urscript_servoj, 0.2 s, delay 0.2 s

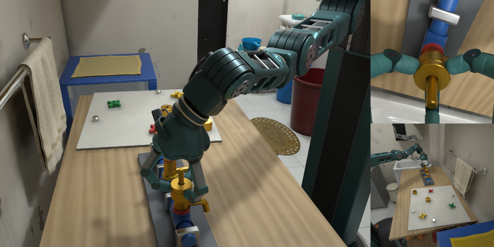R joints -20 78 25 -31 -77 -129, 709 171 100, 1 0 -100, -86 51 -1, 34, tips 0 -25 136, 22 12 136, -22 13 136. Torso joints 552. Base. Camera 968 602 504, -47 -75 -46, -85 53 0
servoj([-0.3513, 1.3535, 0.4383, -0.5421, -1.3357, -2.2502])
rq_move(197)
set_thumb([0.000, -0.025, 0.136])
set_index([0.022, 0.012, 0.136])
set_middle([-0.022, 0.013, 0.136])
set_torso([0.552])
set_base([0.000, 0.000, 0.0000])

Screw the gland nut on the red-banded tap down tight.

servoj([-0.3485, 1.3599, 0.4324, -0.5357, -1.3342, -2.2531])
rq_move(187)
set_thumb([0.000, -0.028, 0.136])
set_index([0.024, 0.014, 0.136])
set_middle([-0.025, 0.014, 0.136])
set_base([0.000, 0.000, -0.0003])
